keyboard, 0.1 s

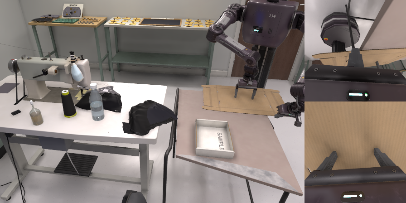R 616 814 1327, 0 100 0, -99 0 16, 100. L 726 800 1087, -16 79 59, -98 -21 2, 0. Base. Camera 1528, 0 54 84, 100 0 0

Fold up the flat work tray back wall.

L> a3 f13 w10
